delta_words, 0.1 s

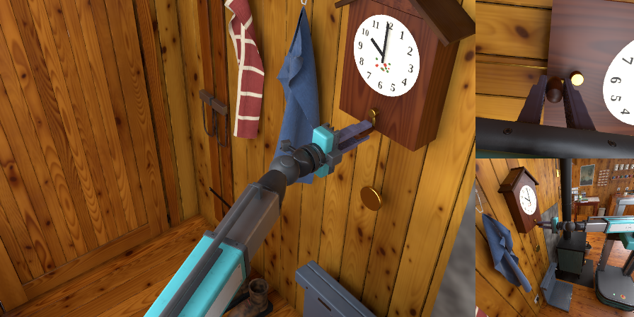R 301 768 1093, 81 1 58, 4 -100 -4, 27. Camera 2034, -2 61 79, 100 3 0

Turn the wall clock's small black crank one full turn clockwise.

R left 3 away 4 tipaway 1 close 27
